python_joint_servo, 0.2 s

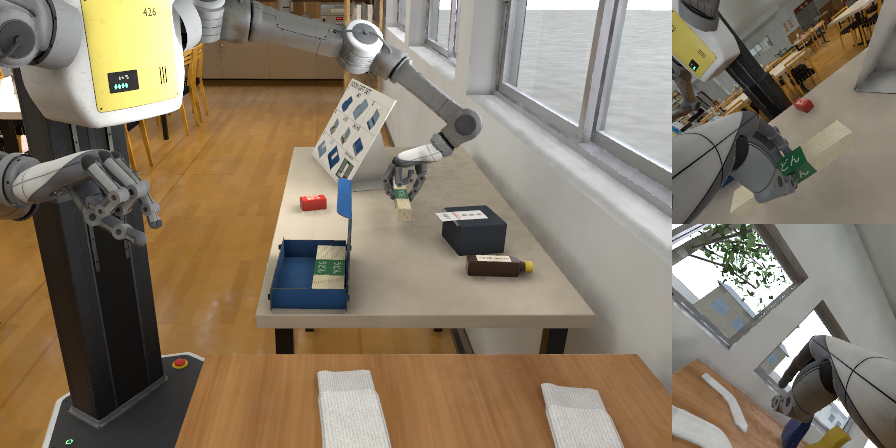R joints -11 58 -2 125 13 -15 34, 578 -402 303, 75 14 -64, 58 31 75, 5, tips 16 35 134, 17 65 136, 7 47 81, -11 44 71. L joints 62 57 -102 43 -46 100 18, 529 444 78, -15 -8 -98, 85 49 -17, 26, tips 15 -30 134, 26 -72 135, 7 -72 135, -11 -46 60. Torso joints 785. Base. Camera 1107 -827 573, -48 79 -39, 85 52 0
right.servo_j([-0.194, 1.008, -0.037, 2.186, 0.223, -0.254, 0.600])
right.gripper.move(0.005)
right.move_thumb(0.016, 0.035, 0.134)
right.move_index(0.017, 0.065, 0.136)
right.move_middle(0.007, 0.047, 0.081)
right.move_ring(-0.011, 0.044, 0.071)
left.servo_j([1.088, 0.991, -1.776, 0.754, -0.810, 1.737, 0.308])
left.gripper.move(0.026)
left.move_thumb(0.015, -0.030, 0.134)
left.move_index(0.026, -0.072, 0.135)
left.move_middle(0.007, -0.072, 0.135)
left.move_ring(-0.011, -0.046, 0.060)
torso.move(0.785)
base.move(0.000, 0.000, 0.000)

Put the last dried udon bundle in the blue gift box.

right.servo_j([-0.196, 1.008, -0.035, 2.188, 0.223, -0.254, 0.600])
right.gripper.move(0.004)
right.move_thumb(0.016, 0.036, 0.134)
right.move_index(0.017, 0.066, 0.136)
right.move_middle(0.007, 0.047, 0.080)
left.servo_j([1.100, 1.064, -1.786, 0.876, -0.752, 1.646, 0.384])
left.gripper.move(0.011)
left.move_thumb(0.017, -0.052, 0.127)
left.move_index(0.025, -0.061, 0.133)
left.move_middle(0.007, -0.062, 0.131)
left.move_ring(-0.011, -0.046, 0.061)
